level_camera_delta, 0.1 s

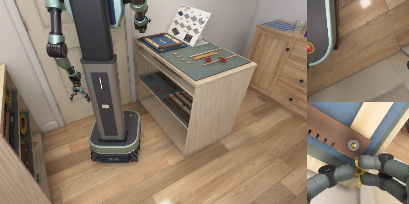R -92 599 1795, 0 100 0, -45 0 -89, 4, tips 0 -12 129, 12 8 131, -12 9 131. L -616 991 1268, -6 100 0, -100 -6 3, 126, tips 0 75 145, 12 -74 147, -12 -74 147. Base. Camera 1480, 0 62 78, 100 0 0

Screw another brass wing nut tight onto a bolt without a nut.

R506506500502500499496t500505497i500496498m500495497 L500500500500500500500 B500500500
